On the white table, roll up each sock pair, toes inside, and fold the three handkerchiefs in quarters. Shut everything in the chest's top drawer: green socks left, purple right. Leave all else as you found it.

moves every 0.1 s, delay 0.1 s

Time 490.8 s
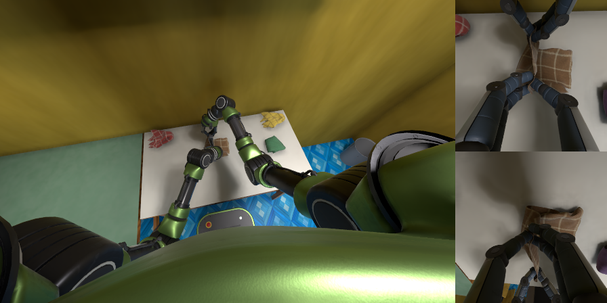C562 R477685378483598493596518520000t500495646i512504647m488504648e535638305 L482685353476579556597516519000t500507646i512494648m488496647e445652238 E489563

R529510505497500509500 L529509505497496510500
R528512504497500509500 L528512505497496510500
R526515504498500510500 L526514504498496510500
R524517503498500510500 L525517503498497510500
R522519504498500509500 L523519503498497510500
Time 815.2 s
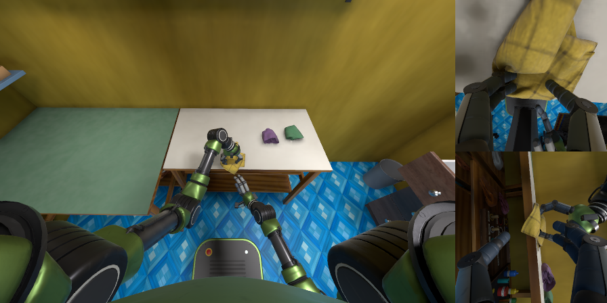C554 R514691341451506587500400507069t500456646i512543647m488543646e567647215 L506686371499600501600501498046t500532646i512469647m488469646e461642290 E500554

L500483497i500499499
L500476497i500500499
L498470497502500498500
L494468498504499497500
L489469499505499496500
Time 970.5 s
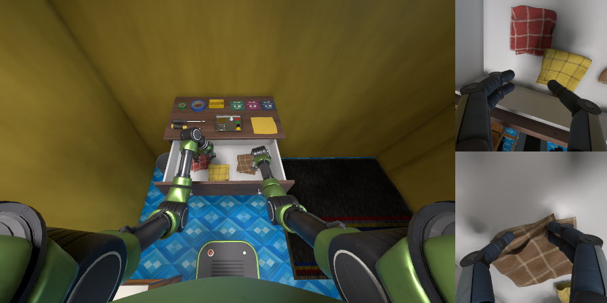C554 R548725389497600499474498404059t500462645i512538646m488538646e553643290 L466686374482598503597517517053t500536645i512465647m488465647e450645285 E500554

Ri500502500
R500500498t500498501i500499500
Rt500502500i500498500m500498500
Rt500506500i500495500m500495500
Rt500510499i500493500m500492500
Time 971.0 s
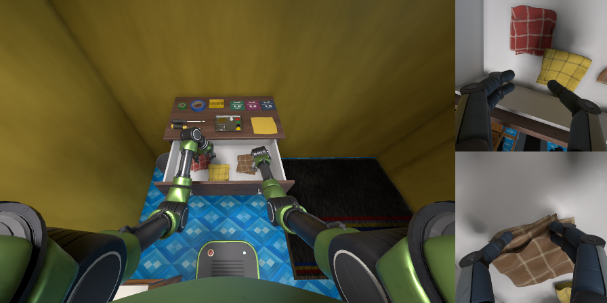C554 R548725389497600499474498404058t500462645i512537646m488538646e553643290 L466686374482598503597517517053t500536645i512465647m488465647e450645285 E500554

hold
Rm500495500
Ri500497500m500496500
hold
Ri500498500
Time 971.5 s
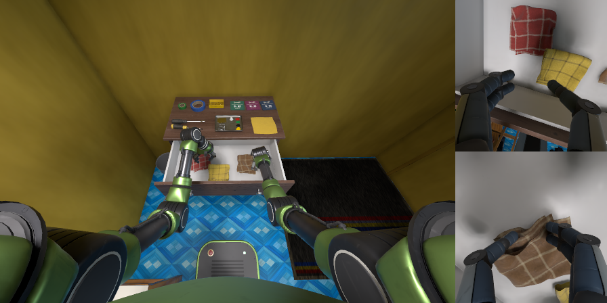C554 R548725389497600498474498404044t500470644i512531646m488531646e553643290 L466686374482598503597517517053t500536645i512465647m488465647e450645285 E500554

Rt500500501
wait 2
Rt500498500i500502500m500501500
R499501498t500492500i500507500m500507500
R499501497t500487500i500511500m500511500
Rt500488500i500510500m500511500
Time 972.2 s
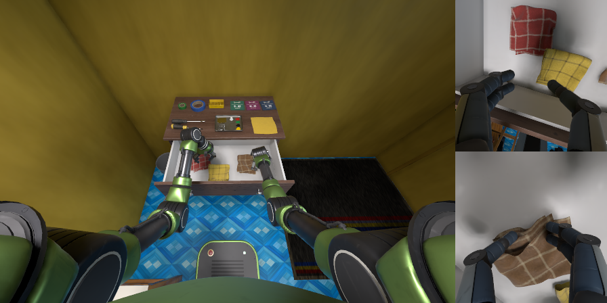C554 R548725388497600499474498404053t500465645i512535646m488535646e553643290 L466686374482598503597517517053t500536645i512465647m488465647e450645285 E500554

R499501497t500489500i500509500m500509500
R499501497t500492501i500506500m500506500
Rt500494501m500502500
Ri500500501m500499500
Rm500499500
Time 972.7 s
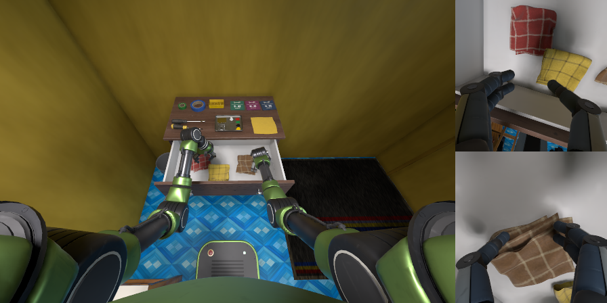C554 R548725388497600499473498404071t500455645i512544646m488543647e553644289 L466686374482598503597517517053t500536645i512465647m488465647e450645285 E500554

R500501499t500504500i500497500m500497500
Rt500508500i500494500m500495500
Rt500511499i500493499m500493500
Rt500509499
Ri500495500m500496500
Rt500503500i500496500m500496500
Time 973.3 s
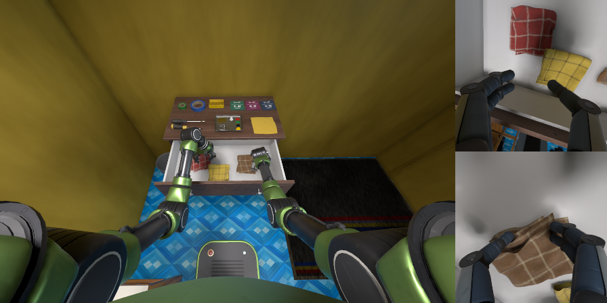C554 R548725388497600499474498404055t500464644i512537646m488536647e553644289 L466686374482598503597517517053t500536645i512465647m488465647e450645285 E500554

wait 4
Rt500501501
hold
hold
R500500499498500501500
R500500499496499501500
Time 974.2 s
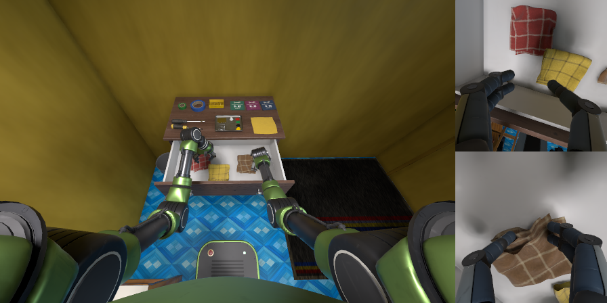C554 R548725388497600499474498404051t500466645i512534646m488534647e553644289 L466686374482598503597517517053t500536645i512465647m488465647e450645285 E500554

R500499499495499502500
R500499499494500502500
R500499500495500501500
R501499503496500501500
R501500505
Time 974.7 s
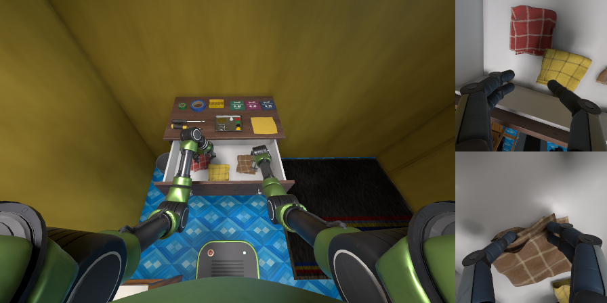C554 R548724388495600493474492404050t500466645i512534646m488533647e553642292 L466686374482598503597517517053t500536645i512465647m488465647e450645285 E500554

R501500506
R501500507i500499500m500499500
R501500506t500499500
R501498505
R501496503t500488500i500508500m500508500
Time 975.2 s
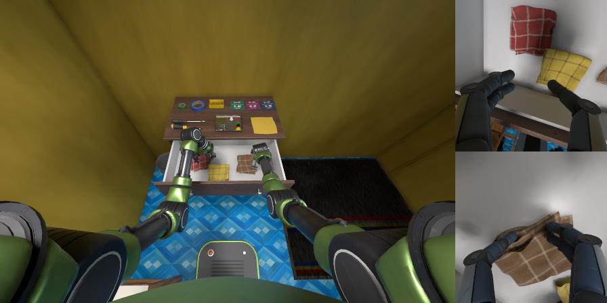C554 R548724391495600492474490404047t500469645i512533646m488533647e553639296 L466686374482598503597517517053t500536645i512465647m488465647e450645285 E500554

R501490501t500485500i500509500m500509500
R500483500t500485500
R500479498500502500500t500495500
R500478497501505500500t500501500
R501477494502510500500
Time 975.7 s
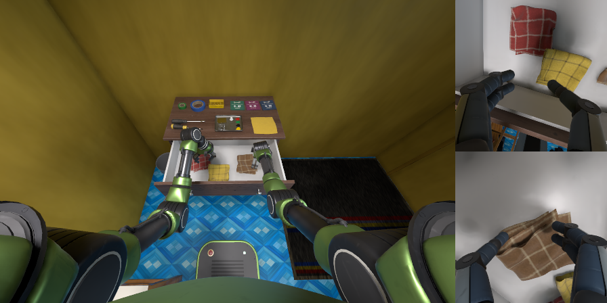C554 R548719391495599492473490404071t500453645i512542646m488541647e553640294 L466686374482598503597517517053t500536645i512465647m488465647e450645284 E500554

R502472492503515501500t500503500
R503469491504520501500
R503469491505522502500
R503471491505523502500
R503474491506523503500
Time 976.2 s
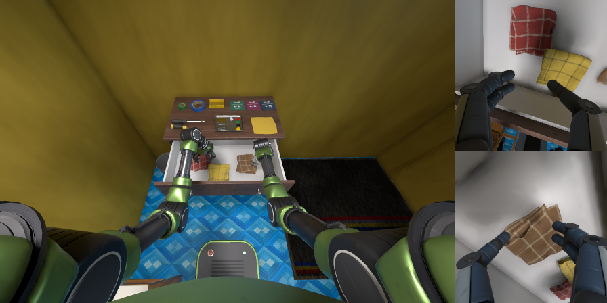C554 R549708388492600498452495412068t500457645i512542646m488541647e553644287 L466686374482598503597517517053t500536645i512465647m488465647e450645285 E500554

R503476492506523503500
R502478492506523503500
R502480493506523503500
R502482493506523504500
R502486494506521503500
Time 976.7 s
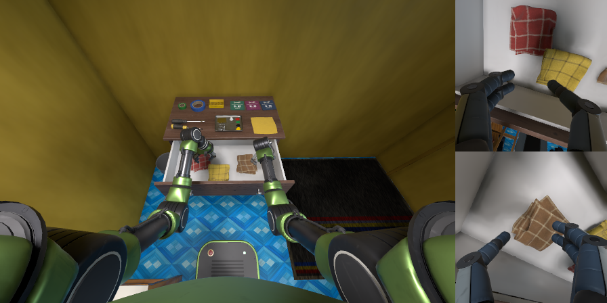C554 R550699386489599510427498432068t500457645i512542646m488541647e553647282 L466686374482598503597517517053t500536645i512465647m488465647e450645285 E500554

R501490495504517503500
R501494496503511501500
hold
hold
R500499499500501500500
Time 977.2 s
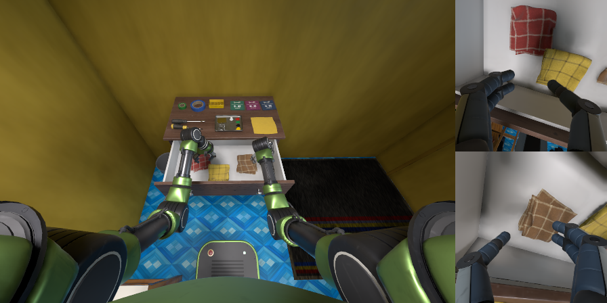C554 R550696385489598517415500447068t500457645i512542646m488541647e553647280 L466686374482598503597517517053t500536645i512465647m488465647e450645285 E500554

hold
hold
R500500499501503501500t500495500i500505500m500505500 Lt500505500i500495500m500495500
R500500499501506502500t500487500i500513500m500514500 L500499499t500514500i500487500m500487500
R500501500502512503500t500479500i500520500m500521500 Lt500521500i500479500m500479500
R500501500503517504500i500517500m500517500 L501498499t500525500i500474500m500475500
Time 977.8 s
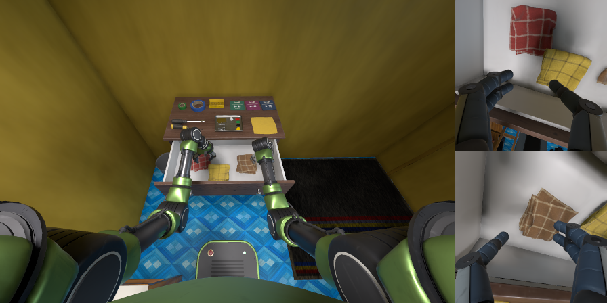C554 R550696385488597519412498452092t500445646i512554647m488554647e552647280 L466686374482598503597517517077t500548646i512454647m488454647e450645285 E500554

R500501500504521505500 Lt500518500i500479499m500479499
R500501500504523505500 L501497499t500512499i500488499
R500501500504523505500 Lt500505500
R500500500504524505500 Lm500498500
R501500500504524505500 L501498498t500501500
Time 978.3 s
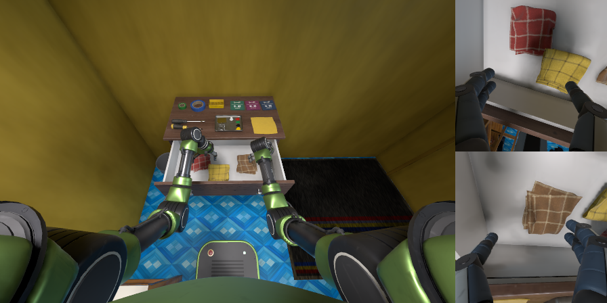C554 R550697385488596527403494477111t500435645i512563647m488563647e552647281 L466685374482598503597517517117t500568645i512434647m488433646e450645285 E500554

R501500500504524506500 L501497498
R501500500504524506500
R500500500504524506500 L501497499
R500500499504524506500
R500500499504524505500 L501497499
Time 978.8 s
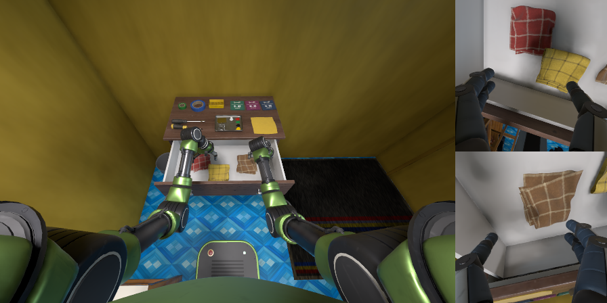C554 R551697386492593537402486513111t500435645i512563647m488563647e551646282 L467684374482598503597517517118t500568645i512434646m488433647e450645285 E500554

R500500499504524506500
R500499499504524506500 L501497499
R500499499504524508500
R501498499504523509500 L502497499
R501498498504522510500
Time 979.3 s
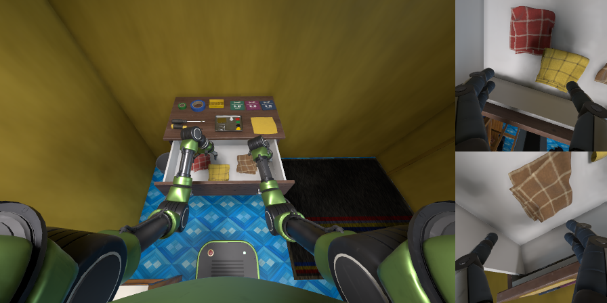C554 R551697386496590543412477541111t500435645i512563647m488563647e551646284 L467684374482598503597517517118t500568645i512434646m488433647e451645285 E500554

R501497498504522511500 L502497498
R501497498504522511500
R502496499504522512500 L501497499
R502496499504522512500 L501498499
R501495499504522512500 L501497499
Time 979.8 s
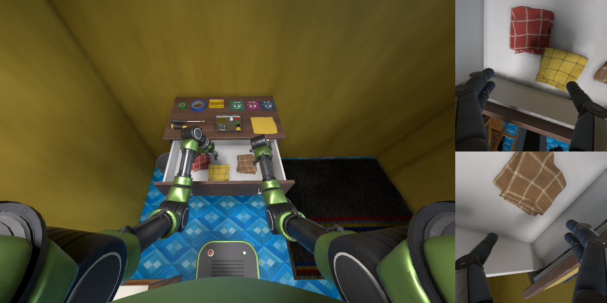C554 R551696386497587549433462564111t500435645i512563647m488563647e552646284 L467683373482598503597517517118t500568645i512434646m488433647e451645285 E500554

R501495498504522511500
R501495498504522511500 L501497499
R501494498504522511500 L501497499
R501494499504521511500 L502497499
R501496499503515508500
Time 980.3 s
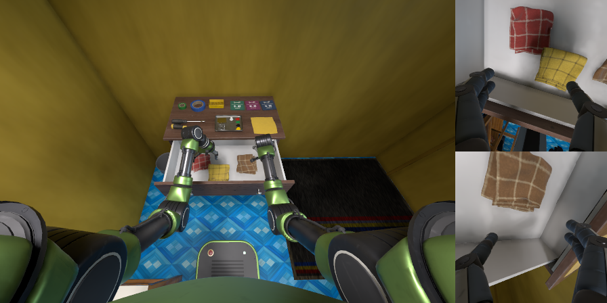C554 R552694386500583555465448578111t500435645i512563647m488563647e553646283 L468682373482598503597517517118t500568645i512434646m488433647e451645285 E500554

hold
hold
hold
hold
R501497499500506504500 L500498499
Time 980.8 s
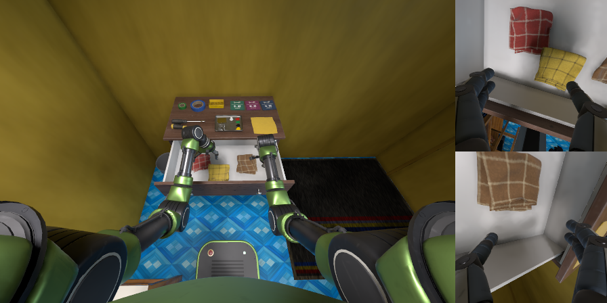C554 R552694386501583556473446580111t500435645i512563647m488563647e554646283 L468682373482598503597517517118t500568645i512434646m488433647e451645285 E500554

R502495499500513508500
R503493498499519511500 L501497498
R503492498498521512500 L501497498
R504492497498522513500 L502497498
R504491496498522513500 L501497499
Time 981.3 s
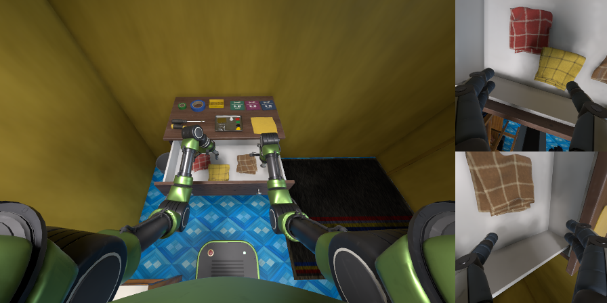C554 R553692386503584555499445584111t500435645i512563647m488563647e555646284 L469681373482598503597517517118t500568645i512434646m488433647e451645285 E500554

R505491495498522513500 L502497499
R505490495498521513500 L501496499
R506490495498521513500 L502496498
R506490495498521512500
R506490495497522512500 L502496498501502499500
